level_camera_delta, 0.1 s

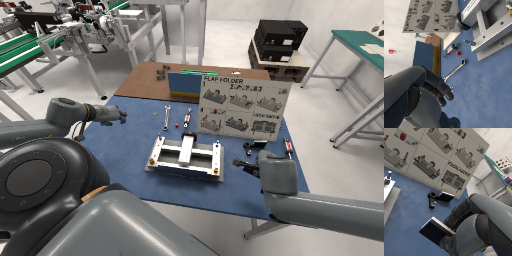R 235 520 246, 0 100 0, 53 0 85, 6, tips 16 38 123, 25 60 125, 6 60 125, -13 42 57. L -344 502 471, -22 87 44, -90 0 -44, 30, tips 17 -24 123, 26 -70 124, 6 -70 124, -13 -40 67. Base. Head 31 49. Camera 658, 0 76 66, 100 0 0

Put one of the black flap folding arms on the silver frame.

R483494499500472500494t509543472i498476488m500477487r500500500 L500500500500500500501t500500500i500500500m500500500r500500500 B500500500
